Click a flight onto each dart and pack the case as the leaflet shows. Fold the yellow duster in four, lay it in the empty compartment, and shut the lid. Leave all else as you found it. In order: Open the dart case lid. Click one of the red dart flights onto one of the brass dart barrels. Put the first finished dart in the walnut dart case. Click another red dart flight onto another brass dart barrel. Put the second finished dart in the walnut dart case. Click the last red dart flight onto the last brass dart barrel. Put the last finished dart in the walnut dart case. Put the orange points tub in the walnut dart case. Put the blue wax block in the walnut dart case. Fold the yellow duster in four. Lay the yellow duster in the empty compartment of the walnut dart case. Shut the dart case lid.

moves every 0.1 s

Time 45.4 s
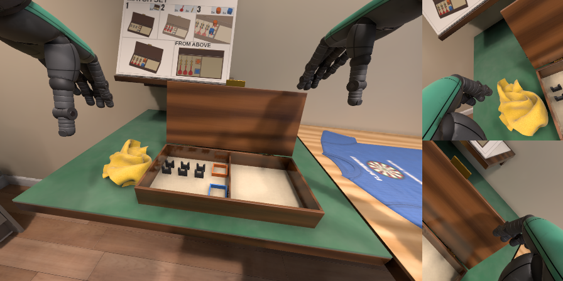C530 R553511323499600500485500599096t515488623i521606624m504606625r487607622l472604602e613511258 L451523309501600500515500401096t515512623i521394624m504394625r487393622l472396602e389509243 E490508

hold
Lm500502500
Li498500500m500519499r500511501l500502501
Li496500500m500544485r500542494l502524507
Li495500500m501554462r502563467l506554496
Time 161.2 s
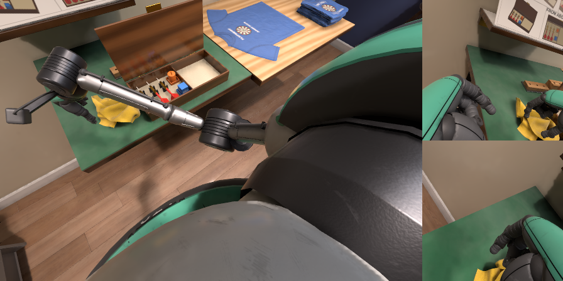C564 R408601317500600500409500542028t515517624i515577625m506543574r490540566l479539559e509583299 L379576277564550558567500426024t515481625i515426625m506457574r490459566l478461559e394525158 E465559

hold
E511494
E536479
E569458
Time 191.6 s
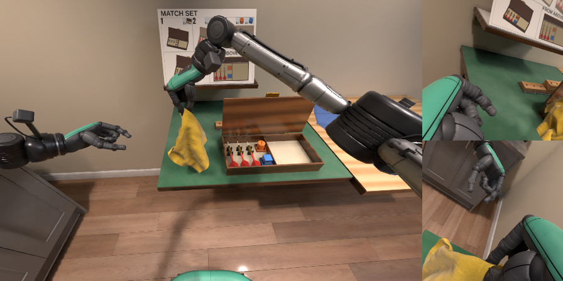C544 R479561348500600500400500501000t513539625i517551625m506545563r490543556l478542551e564538300 L429582336586550508509500400021t515479624i515428625m506457574r490460566l479461560e370534231 E500539

R496459496500477499500t505525490
R497463496500480500500
R498471497500484500500
R499485499
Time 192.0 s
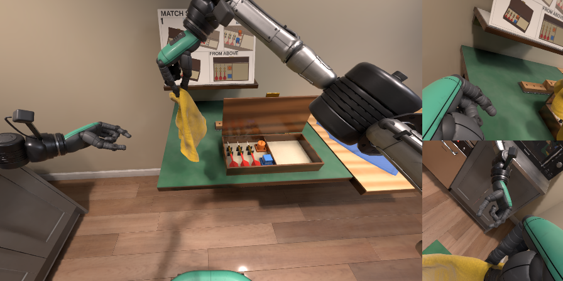C544 R478547346499600500404499473000t512539625i517551625m506545563r490543556l478542551e553529301 L429582336586550508509500400021t515479624i515428625m506457574r490460566l479461560e370534231 E500539

R499496500500498499500
R500500500
R500500500500500500500
hold
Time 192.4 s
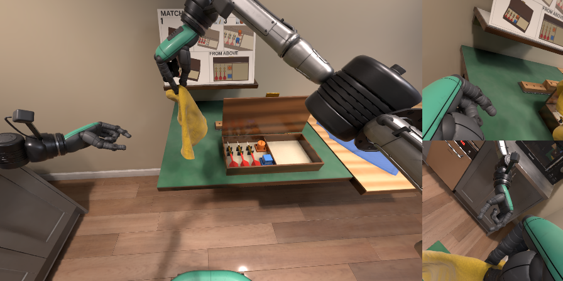C544 R477545346500600500405500469000t512539625i517551625m506545563r490543556l478542551e551528301 L429582336586550508509500400021t515479624i515428625m506457574r490460566l479461560e370534231 E500539

hold
hold
hold
hold
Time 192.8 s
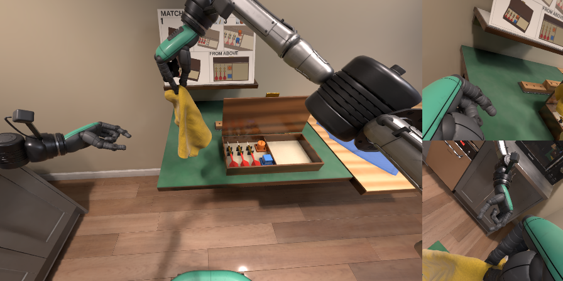C544 R477545346500600500405500469000t512539625i517551625m506545563r490543556l478542551e551528301 L429582336586550508509500400021t515479624i515428625m506457574r490460566l479461560e370534231 E500539

hold
hold
hold
hold
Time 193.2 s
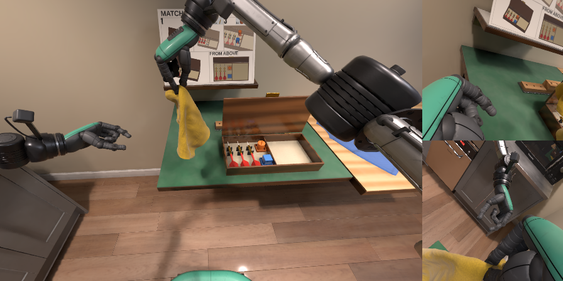C544 R477545346500600500405500469000t512539625i517551625m506545563r490543556l478542551e551528301 L429582336586550508509500400021t515479624i515428625m506457574r490460566l479461560e370534231 E500539

hold
hold
hold
hold
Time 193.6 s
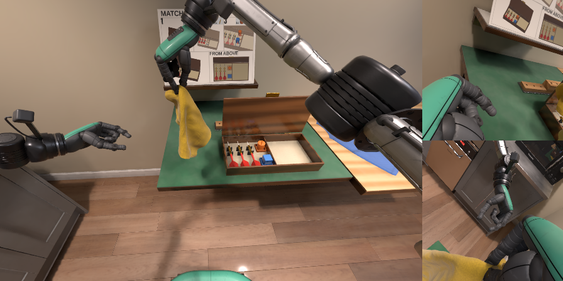C544 R477545346500600500405500469000t512539625i517551625m506545563r490543556l478542551e551528301 L429582336586550508509500400021t515479624i515428625m506457574r490460566l479461560e370534231 E500539

hold
hold
hold
hold
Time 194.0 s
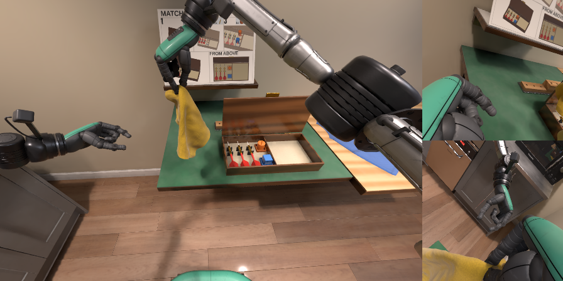C544 R477545346500600500405500469000t512539625i517551625m506545563r490543556l478542551e551528301 L429582336586550508509500400021t515479624i515428625m506457574r490460566l479461560e370534231 E500539

hold
hold
hold
hold
hold
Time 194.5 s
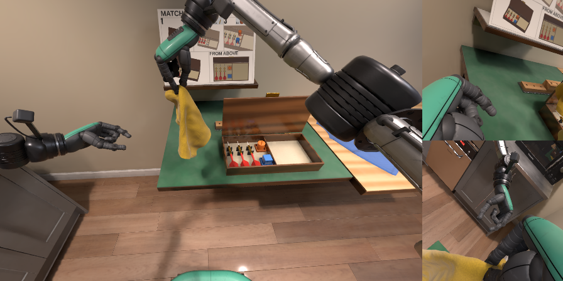C544 R477545346500600500405500469000t512539625i517551625m506545563r490543556l478542551e551528301 L429582336586550508509500400021t515479624i515428625m506457574r490460566l479461560e370534231 E500539

hold
hold
hold
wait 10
R501496500500507500500 L506503502500500497500
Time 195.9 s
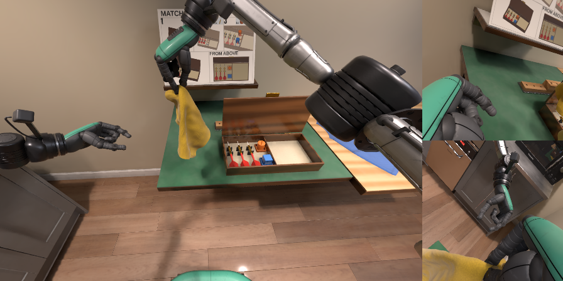C544 R477545346500600500405500470000t512539625i517551625m506545563r490543556l478542551e551528301 L429582336586550508509500400021t515479624i515428625m506457574r490460566l479461560e370534231 E500539

R502494500500514500500e516498500 L511506503499501495500
R502495501500513500500 L512506503499502496500
R501497501500508501500 L510504503499501498500
R500498500500506501500 L506503502499500497500e500504505
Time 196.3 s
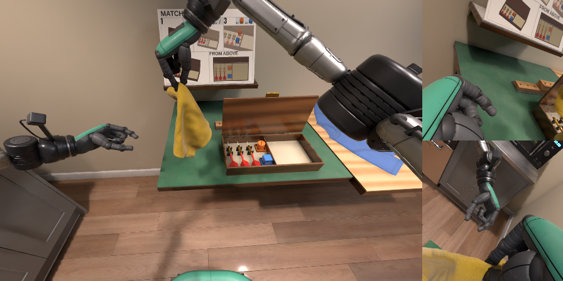C544 R477543347499600500401499486000t512539625i517551625m506545563r490543556l478542551e556527301 L434584338589545506507498400021t515479624i515428625m506457574r490460566l479461560e370536234 E500539

R501498500500505500500 L503503501500500497500e501505503
R501497500500505500500 L503503501500500497500
R501497500500505500500 L505503501500500497500
R500497500500506500500e503499500 L507503502500500497500e502516500
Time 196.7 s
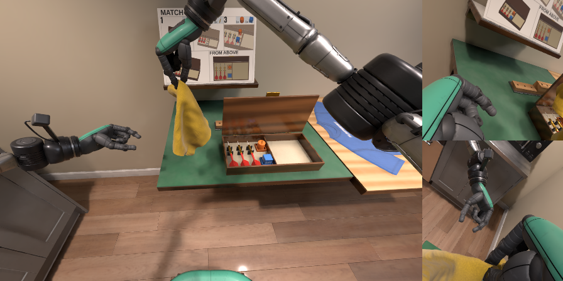C544 R478542347500600500400500494000t512539625i517551625m506545563r490543556l478542551e558527301 L436585338591542505507497400021t515479624i515428625m506457574r490460566l479461560e370539235 E500539

R501496500500511500500 L511506503500501494500e504528502
R502494500500516500500 L515510505499501490500e507539503
R502493501500518500500 L518510506498502487500e510542505
R502492501500518501500 L519507506498503486500e512540506
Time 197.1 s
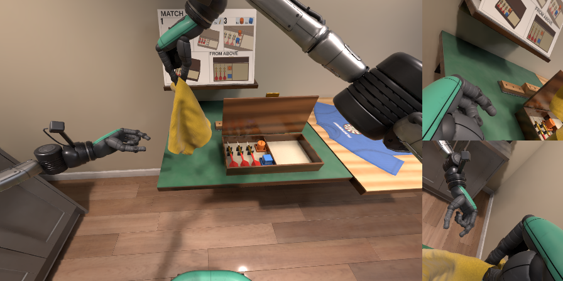C544 R478540347500600500401500517000t513539625i517551625m506545563r490543556l478542551e562526300 L443589340596527501503495400021t515479624i515428625m506457574r490460566l479461560e373553237 E500539

R502493501500519501500 L517507505497503486500e515539505
R502493501500519500500 L515506504497503486500e517537504
R501492501500519500500 L513504504498503486500e519535503
R501493501500519500500 L512505503498503486500e520534503
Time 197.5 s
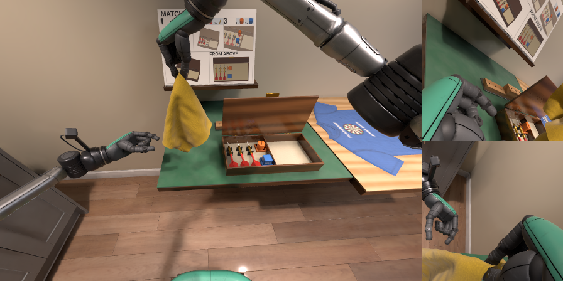C544 R479537348500600500410500544000t513539625i517551625m506545563r490543556l478542551e566524300 L449591342600506496497491400021t515479624i515428625m506457574r490460566l479461560e380569239 E500539

R502492501500519500500 L511504503497502486500e521532503
R502493501500519500500 L511503503497502485500e523530503
R502492500500519500500 L511503503498503485500e525529504
R502492500500519500500e502487497 L511502503498503486500e526527505
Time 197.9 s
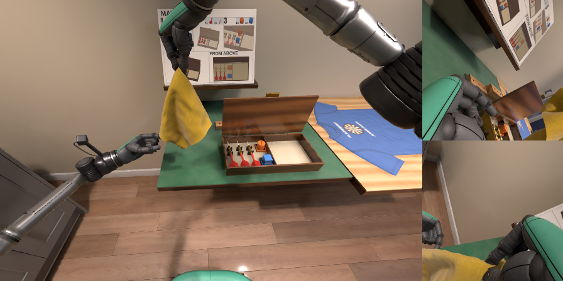C544 R480533348500600500426500567000t513539625i517551625m506545563r490543556l478542551e568520299 L454591343598484492490488401021t515479624i515428625m506457574r490460566l479461560e390582241 E500539

R502493501500518500500e500487497 L510502503497503486500e527525504
R502492502500518500500 L510503502497503486500e528522504
R501493501500518500500 L509503502498502488500e524518504
R501493500501517500500 L508502502499502491500e519513504
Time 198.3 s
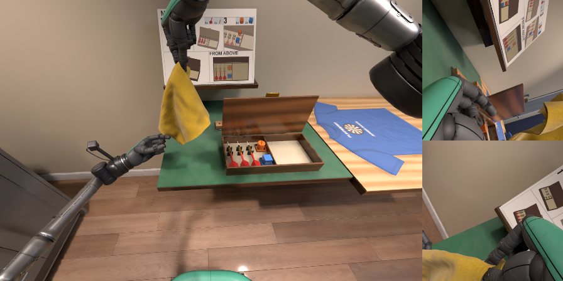C544 R481530349500600500447500585000t513539625i517551625m506545563r490543556l478542551e567514297 L458592344593466489484487402021t515479624i515428625m506457574r490460566l479461560e401592242 E500539

R501496500501511500500 L505501501499501495500
hold
hold
L500499500500500500500
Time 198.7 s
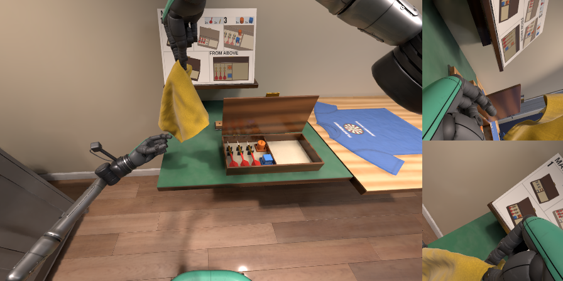C544 R481530349500600501453499588000t513539625i517551625m506545563r490543556l478542551e566513297 L459592344592463489483487402021t515479624i515428625m506457574r490460566l479461560e404593243 E500539

hold
hold
hold
hold
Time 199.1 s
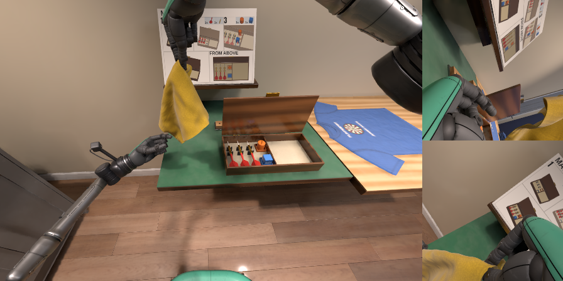C544 R481530349500600501452499588000t513539625i517551625m506545563r490543556l478542551e566513297 L459591344592463489483487402021t515479624i515428625m506457574r490460566l479461560e404593243 E500539

hold
hold
hold
hold
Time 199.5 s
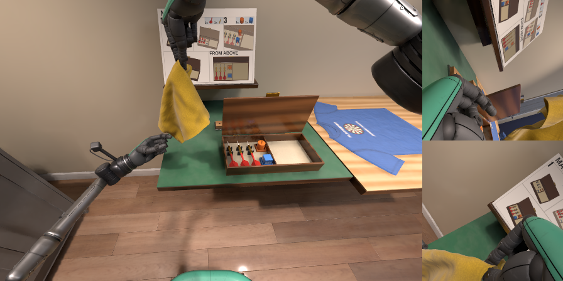C544 R481530349500600501452499588000t513539625i517551625m506545563r490543556l478542551e566513297 L459591344592463489483487402021t515479624i515428625m506457574r490460566l479461560e404593243 E500539

hold
hold
hold
hold
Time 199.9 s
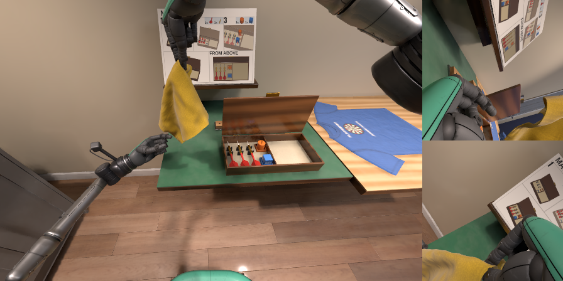C544 R481530349500600501452499588000t513539625i517551625m506545563r490543556l478542551e566513297 L459591344592463489483487402021t515479624i515428625m506457574r490460566l479461560e404593243 E500539

L505498500500505500500e505501506
L511495500500509500500e509502513
L515493500500510500500
L517493499500509500500
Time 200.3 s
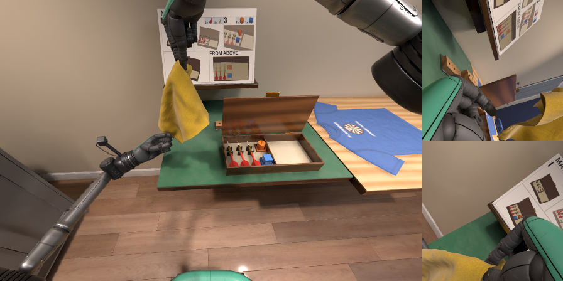C544 R481530349500600501452499588000t513539625i517551625m506545563r490543556l478542551e566513297 L464589344590462478472487405021t515479624i515428625m506457574r490460566l479461560e406594247 E500539

L516493497500506500500
L515493495
L514494495
L512495495
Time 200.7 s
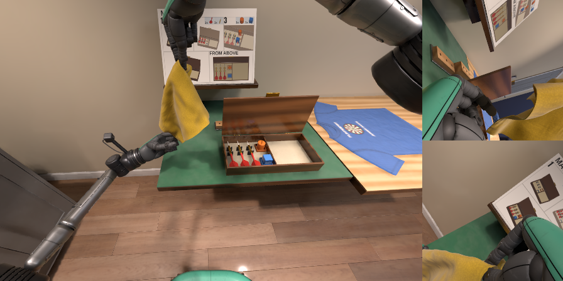C544 R481530349500600501452499588000t513539625i517551625m506545563r490543556l478542551e566513297 L470587342589462475468487406021t515479624i515428625m506457574r490460566l479461560e407594248 E500539

L507496497
hold
hold
hold
L500500500
